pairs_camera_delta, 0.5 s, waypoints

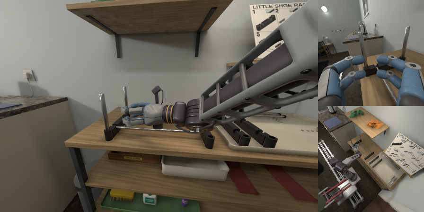R -116 23 402, -92 -2 39, 39 -21 90, 24, tips 18 -20 131, 18 20 131, -18 20 131, -18 -20 131. Base. Head 7 18. Camera 271, 0 -95 -31

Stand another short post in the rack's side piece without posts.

position x=+127 y=-8 z=-3 rotation rx=-8.3 ry=+11.9 rz=-4.0 grip=-1 thumb thumb_x=+0 thumb_y=+0 thumb_z=+0 index index_x=+0 index_y=+0 index_z=+0 middle middle_x=+0 middle_y=+0 middle_z=+0 ring ring_x=+0 ring_y=+0 ring_z=+0 | base forward=+0 left=+0 turn_left=+0.0 | head pan=-0.2 tilt=+0.0
